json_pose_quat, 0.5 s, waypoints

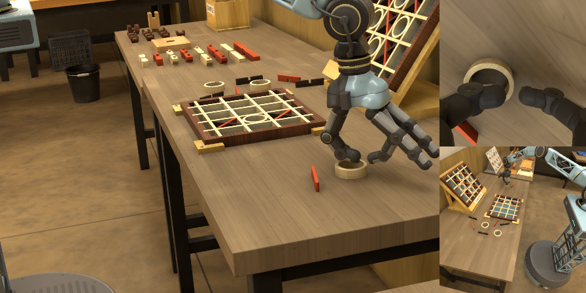R 720 -667 30, 6 -7 -100, 65 -76 9, 13, tips 0 -20 157, 30 124 157, 0 17 160, -30 125 157. Camera 142 -1736 508, 25 91 -34, 95 -30 -9
{"arm": {"position": [0.720, -0.667, 0.030], "rotation": [0.041, 0.938, 0.345, 0.014], "gripper": 0.013, "thumb": [0.000, -0.020, 0.157], "index": [0.030, 0.124, 0.157], "middle": [0.000, 0.017, 0.160], "ring": [-0.030, 0.125, 0.157]}}

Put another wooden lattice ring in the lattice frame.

{"arm": {"position": [0.721, -0.667, 0.020], "gripper": 0.000, "thumb": [0.000, -0.013, 0.157], "middle": [0.000, 0.009, 0.160]}}
